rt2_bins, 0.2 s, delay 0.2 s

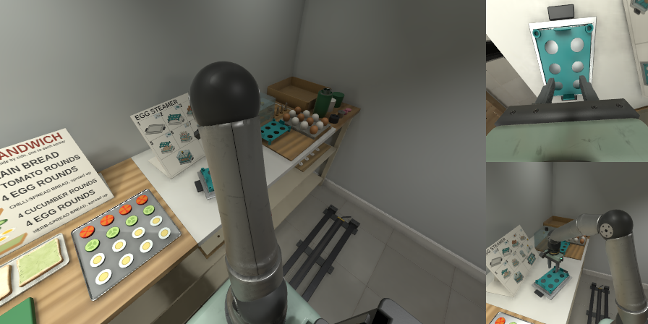R 449 -243 115, 0 0 -100, 94 -33 0, 48. Base. Head -44 44. Camera -8 94 634, 52 -50 -69, -69 -72 0

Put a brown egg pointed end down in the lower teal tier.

0 128 128 128 128 128 128 143 128 102 128 128 128
